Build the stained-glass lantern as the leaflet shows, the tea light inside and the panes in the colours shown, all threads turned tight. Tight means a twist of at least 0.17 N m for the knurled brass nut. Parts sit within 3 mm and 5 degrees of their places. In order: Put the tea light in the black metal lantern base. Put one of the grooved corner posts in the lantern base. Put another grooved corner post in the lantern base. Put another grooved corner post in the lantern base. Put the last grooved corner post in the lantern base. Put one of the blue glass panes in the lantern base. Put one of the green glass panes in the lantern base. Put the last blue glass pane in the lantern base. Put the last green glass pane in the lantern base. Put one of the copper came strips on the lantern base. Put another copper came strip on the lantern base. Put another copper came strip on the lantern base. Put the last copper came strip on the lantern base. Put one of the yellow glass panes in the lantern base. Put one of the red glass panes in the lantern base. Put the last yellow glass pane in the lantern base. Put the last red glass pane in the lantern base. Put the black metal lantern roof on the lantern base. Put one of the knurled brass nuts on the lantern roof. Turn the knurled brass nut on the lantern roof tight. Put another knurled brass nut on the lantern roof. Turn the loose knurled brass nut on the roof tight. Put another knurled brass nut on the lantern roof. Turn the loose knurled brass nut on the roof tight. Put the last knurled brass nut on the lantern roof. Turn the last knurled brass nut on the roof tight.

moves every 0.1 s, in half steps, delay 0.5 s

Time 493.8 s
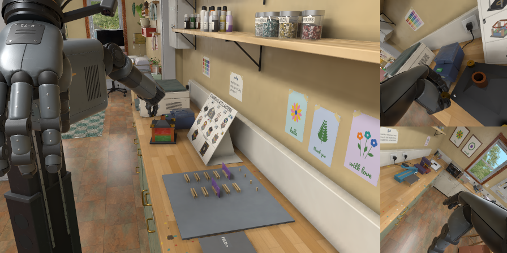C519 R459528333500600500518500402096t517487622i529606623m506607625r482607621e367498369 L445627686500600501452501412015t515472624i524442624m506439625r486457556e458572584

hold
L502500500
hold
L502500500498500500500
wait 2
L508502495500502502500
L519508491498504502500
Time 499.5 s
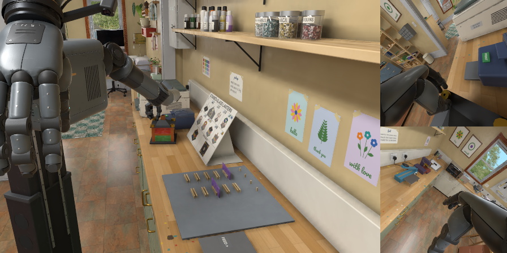C519 R459528333500600500518500402096t517487622i529606623m506607625r482607621e367498369 L448631684500600501581501441026t517475623i525432624m506432624r487459566e463571581

L473498514t501494499
L481498523
L492498530t503493499
L502500530t503494499
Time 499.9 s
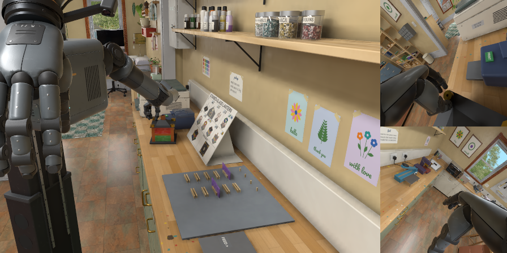C519 R459528333500600500518500402096t517487622i529606623m506607625r482607621e367498369 L443631684500600500580500441030t516479624i525432624m506432624r487459566e463572580

L516500525t504496500
L523502517t502499500
L528498506500500500500t500502501
R498500498 L528500494t499504501
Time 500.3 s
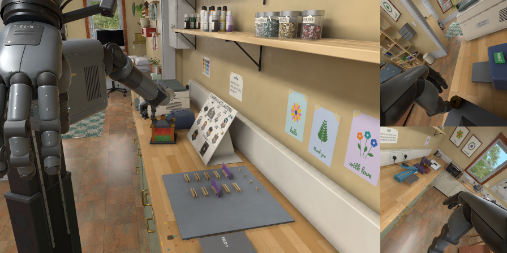C519 R459528333500600500518500402096t517487622i529606623m506607625r482607621e367498369 L439631686500600500580501441027t514476623i525432624m506432624r487459566e459572584

R498500498 L525500486t499506501
L519502477t498509501e525504480
L510502471t496512502
L500504464t494514502
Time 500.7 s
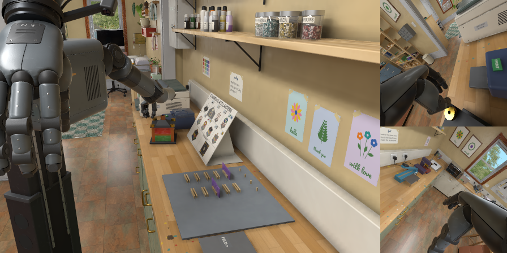C519 R459528333500600500518500402096t517487622i529606623m506607625r482607621e367498369 L442631691499600500581501441021t518470623i525432624m506432624r487459566e456569588

L488504463t491517503
L476506466t490518503
R498502494 L465508480t486514501
L464504500t490504499
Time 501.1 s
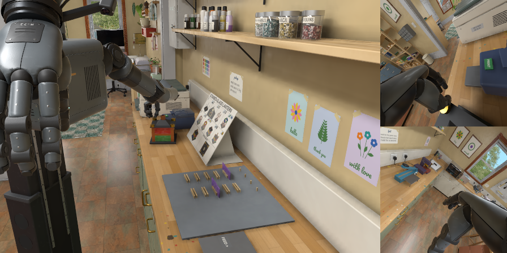C519 R458527334500600500518500402096t517487622i529606623m506607625r482607621e367498369 L446631689500600501581501441016t522465622i525432624m506432624r487459566e460569585

L475500518t500495499
R501496508 L484502525t504491500
R502500502 L496502526
L504500524t506492500
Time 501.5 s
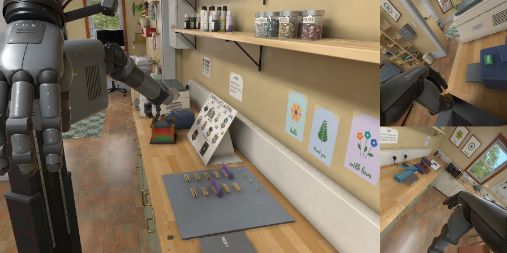C519 R459528333500600500518500402096t517487622i529606623m506607625r482607621e367498369 L444631683500600500580500441033t517482625i525432624m506432624r487459566e463572580

L517500523t507494499
L525500518t507497500
R500498504 L532502508t505500500
L530502498t502502500
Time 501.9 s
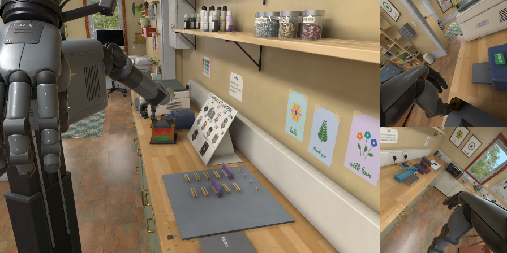C519 R459527334500600500518500402096t517487622i529606623m506607625r482607621e367498369 L439631687500600500580500441031t512480624i525432624m506432624r487459566e459571584

L525502486t500504501
R500502496 L515500477t498505501
L504500472
L494500472t495506501
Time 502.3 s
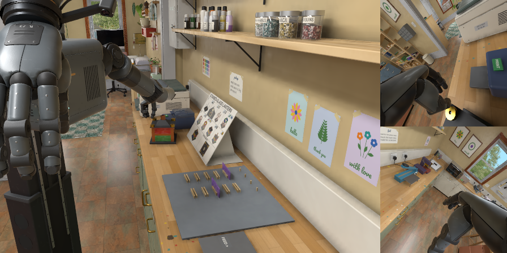C519 R459528333500600500518500402096t517487622i529606623m506607625r482607621e367498369 L442631691499600500580501441022t519470623i525432624m506432624r487459566e457568588

R502500498 L482500473t493506501e520510475
R500500498 L473500478t492502500e515508481
L469498490
L468498504t496496499
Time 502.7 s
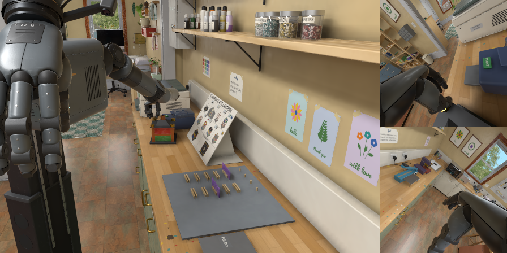C519 R458528333500600500518500402096t517487622i529606623m506607625r482607621e367498369 L447631688500600501580501441022t522471623i525432624m506432624r487459566e460570584

L475500516t499496499
L485502523t501495499
L496502526t502496500
L504500524t503497500
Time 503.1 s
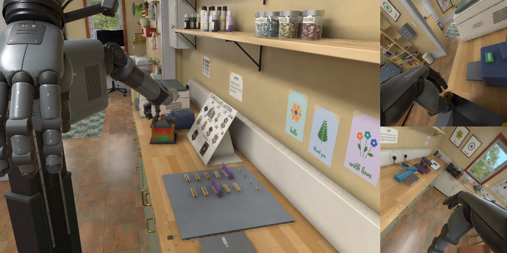C519 R459528333500600500518500402096t517487622i529606623m506607625r482607621e367499369 L443631683500600500580501441030t515479624i525432624m506432624r487459566e463572580

R498500500 L517500521t504499500
R498500500 L523500515
L528500506t503502501
L528500496t502504501
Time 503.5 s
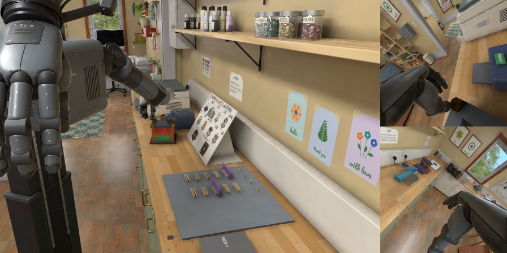C519 R459528333500600500518500402096t517487622i529606623m506607625r482607621e367499369 L439631687500600500580501441026t513475623i525432624m506432624r487459566e459571585

L525502486t501506501
L520504475t500509502
L510504469t498511502
L498504466t495512502
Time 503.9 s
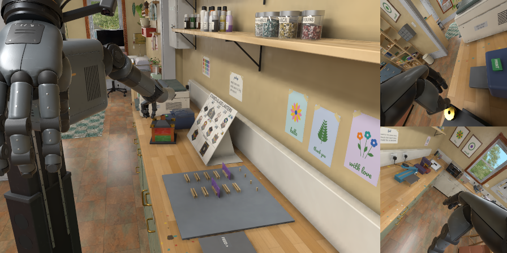C519 R458528333500600500518500402096t517487622i529606623m506607625r482607621e367498369 L442631691499600500581501441021t516470622i525432624m506432624r487459566e457568588

L484502471t492512502
R498500498 L471502478t492507501
L468498492t495501500
L474500504t497498499
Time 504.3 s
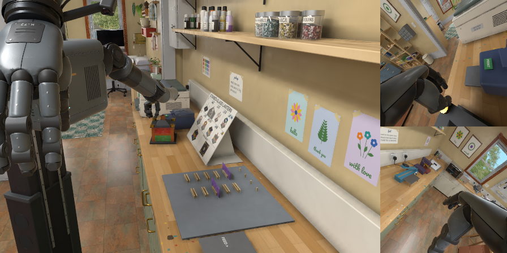C519 R459527334500600500518500402096t517487622i529606623m506607625r482607621e367498369 L446631689500600501581501441019t522468622i525432624m506432624r487459566e461570584

L479502515t501495499
L485500521t503494499
L494498526t504493499
L504498526t505493499
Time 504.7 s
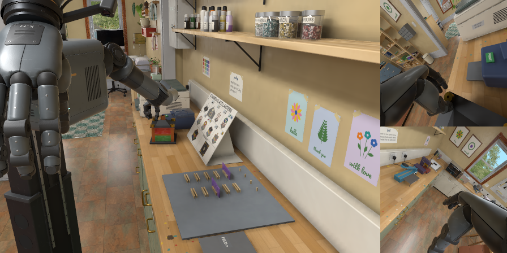C519 R458528333500600500518500402096t517487622i529606623m506607625r482607621e367499369 L443631684500600501580500441033t515482625i525432624m506432624r487459566e463573580

L514500525t506495500
L525502518
L530502508t502500500
R500502498 L528502496t500502500
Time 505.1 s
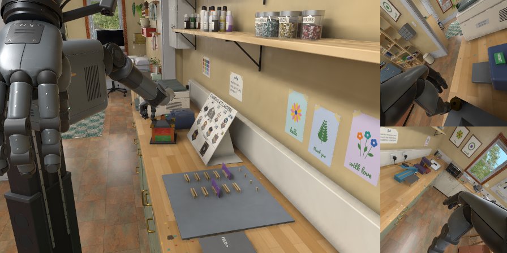C519 R459528333500600500518500402096t517487622i529606623m506607625r482607621e367499369 L439631687499600500580501441029t513478624i525432624m506432624r487459566e459572584

L523500483t499504501e521498487
L518500475t498506501e527504478
L516500467t496508501
L514504463t494510502
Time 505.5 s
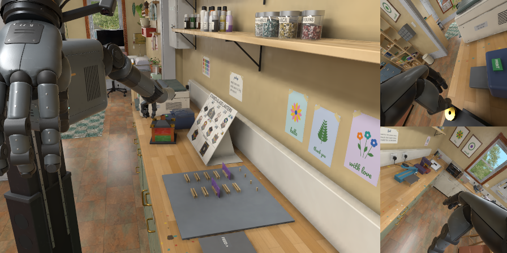C519 R459527334500600500518500402096t517487622i529606623m506607625r482607621e367499369 L442631691499600500580501441022t519470623i525432624m506432624r487459566e456569588

L508504470t492510501
R500500498 L499500488t495504500
R500498502 Lt499500500
Lt501498500
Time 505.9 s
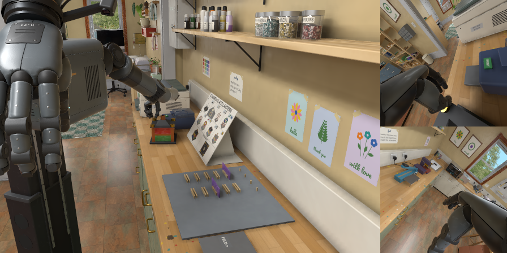C519 R458528334500600500518500402096t517487622i529606623m506607625r482607621e367498369 L447631688500600501581501441021t522469623i525432624m506432624r487459566e461569584

Lt502497500
L500500500
L490498497
L470496496
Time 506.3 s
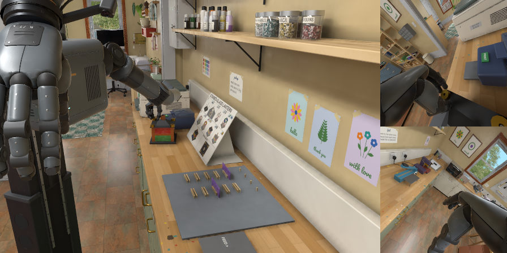C519 R459528333500600500518500402096t517487622i529606623m506607625r482607621e367498369 L448631684500600501580501441029t515478624i525432624m506432624r487459566e464571581

L462498498
L464498504
L471498512t500496499
L479498521t501494499
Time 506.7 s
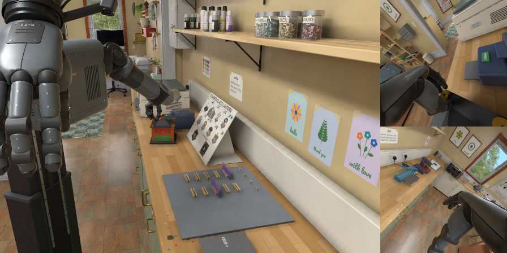C519 R459528333500600500518500402096t517487622i529606623m506607625r482607621e367498369 L448632684500600500580501441026t517475624i525432624m506432624r487459566e463571581

L486498527t502493499
L496498532t504493499
L508500529t504494499
L521500521t504498500
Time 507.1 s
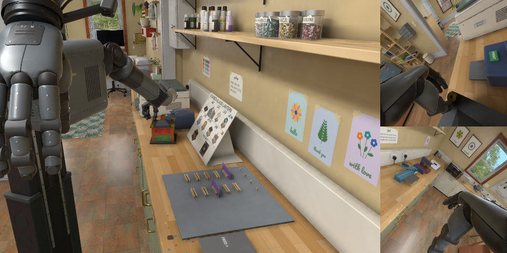C519 R459528333500600500518500402096t517487622i529606623m506607625r482607621e367498369 L441631684500600500580500440030t516479624i525432624m506432624r487459566e462572581

R500500500 L527500512t500502501
L528498500
L525498490t499505501
L519500481t498507501
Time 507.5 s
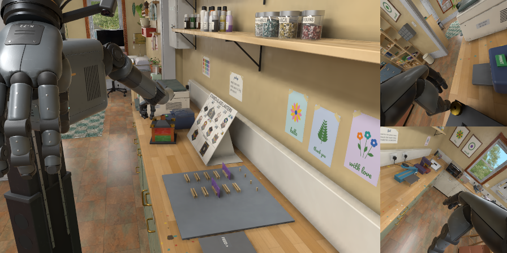C519 R459528333500600500518500402096t517487622i529606623m506607625r482607621e367498369 L439631689500600500580500441024t516472623i525432624m506432624r487459566e457570587

L514502473t497509501
L504502466t495511501
L492504465t493512502e524512471
L480506469t490513502
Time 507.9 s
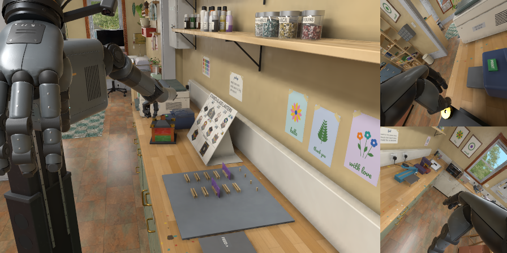C519 R459528334500600500518500402096t517487622i529606623m506607625r482607621e367498369 L444631691499600501581501441019t519468623i525432624m506432624r487459566e457568588

R498500498 L469506480t490508501
R498498502 L466504498t493502500
L473502512t501496499
L483502519t504494499
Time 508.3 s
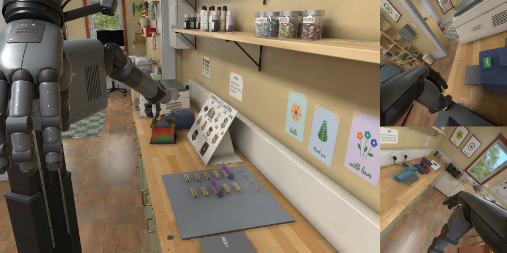C519 R459527334500600500518500402096t517487622i529606623m506607625r482607621e367498369 L447631687500600501581501441022t523471623i525432624m506432624r487459566e462570582

L491500521t504494499
L500498524t505494500
L508498527t506494500
L519502523
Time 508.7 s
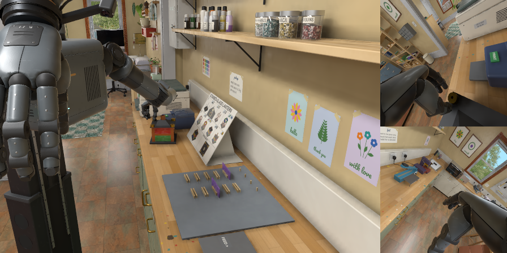C519 R458528333500600500518500402096t517487622i529606623m506607625r482607621e367498369 L441631684500600501580501441033t512481624i525432624m506432624r487459566e462572581

R500498504 L529502514t505500500
L530500502t500501500
L527500490t499504501
L521500479
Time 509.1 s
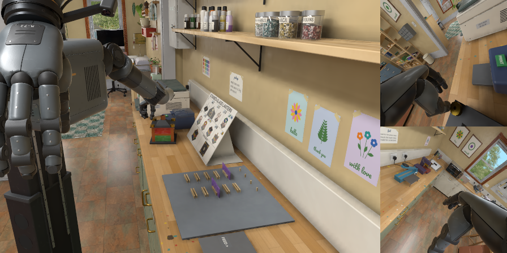C519 R459528333500600500518500402096t517487622i529606623m506607625r482607621e367498369 L439631689499600500580501441025t514474623i525432624m506432624r487459566e457570587

L514500473t497509502
L504500468t495510501
L492502467t493511501
R500500498 L478504471t491509501
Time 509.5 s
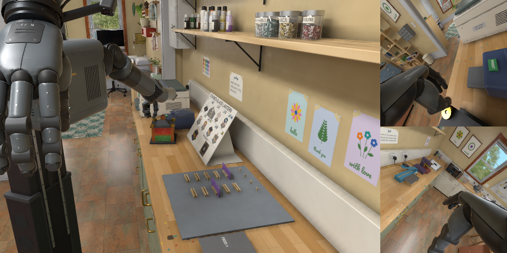C519 R459527334500600500518500402096t517487622i529606623m506607625r482607621e367498369 L444631691499600500581501441020t519469622i525432624m506432624r487459566e458568588

L469506482t492505501e509508487
R498498502 L468504498t495500500
L475500512t501496500
L481500519t503495499
